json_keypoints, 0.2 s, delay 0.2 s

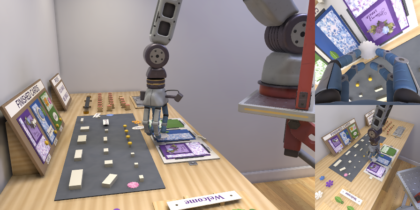R 591 281 43, 0 0 -100, -19 98 0, 33, tips 18 -22 147, 18 27 147, -18 13 145, -18 -14 145. Base. Camera 142 1018 351, 50 -83 -24, -86 -52 0
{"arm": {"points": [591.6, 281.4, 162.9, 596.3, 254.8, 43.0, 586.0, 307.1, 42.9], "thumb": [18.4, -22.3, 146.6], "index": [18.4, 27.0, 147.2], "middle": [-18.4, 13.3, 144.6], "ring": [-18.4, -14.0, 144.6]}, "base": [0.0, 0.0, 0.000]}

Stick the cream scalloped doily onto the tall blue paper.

{"arm": {"points": [605.1, 224.6, 147.0, 608.5, 205.3, 27.1, 600.4, 243.0, 27.0], "thumb": [18.3, -15.9, 144.5], "index": [18.4, 16.5, 144.3], "middle": [-18.4, 13.2, 144.7], "ring": [-18.4, -13.7, 144.2]}}
